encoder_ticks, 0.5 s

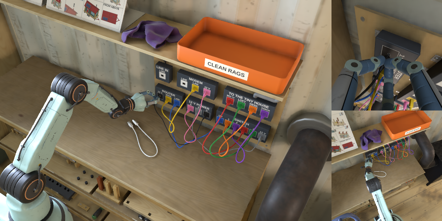R joints 1 41 100 28 -45 -2, 718 -89 145, 90 -34 -28, 18 -30 94, 2, tips 0 -11 146, 2 2 142, -9 9 146. Torso joints 283. Base. Camera -338 -801 1298, 61 38 -70, 52 -85 0
2054,2512,3191,2364,1537,2028,2,0,-11,146,2,2,142,-9,9,146,283,0,0,2048

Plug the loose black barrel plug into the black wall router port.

2055,2506,3207,2356,1528,2036,0,0,1,139,-5,-3,137,6,-2,136,283,0,0,2048
